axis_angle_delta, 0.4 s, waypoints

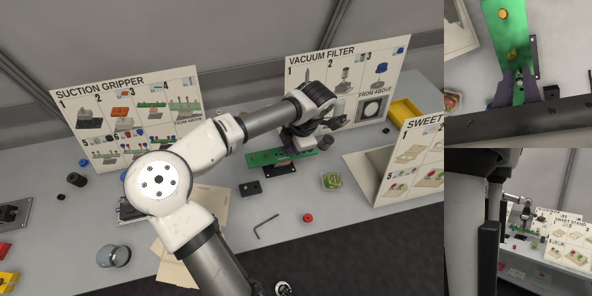R 571 -351 99, 0 0 -100, -92 38 0, 16. Base. Camera 445 -16 655, 41 -27 -87, -60 -80 -4

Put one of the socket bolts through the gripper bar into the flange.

position: 0.1 0.1 0.1; rotation: 0.08 0.07 0.99 1.0; gripper: 0.0
base: 0.0 0.0 0.0
